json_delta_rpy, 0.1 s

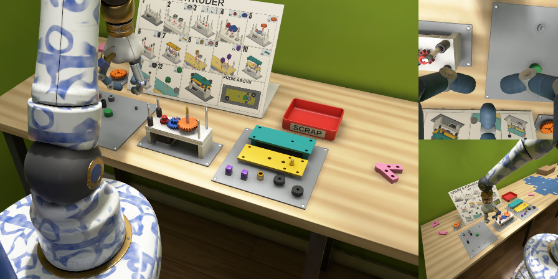R 478 115 128, 1 0 -100, 54 84 1, 31, tips 0 -24 132, 20 11 132, -21 12 132. Base. Camera -344 -363 694, 75 25 -62, 31 -95 -1

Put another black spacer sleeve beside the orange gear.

{"arm": {"position": {"x": 9.8, "y": 18.6, "z": -9.6}, "rotation": {"roll": 0.1, "pitch": 0.0, "yaw": -5.5}}}
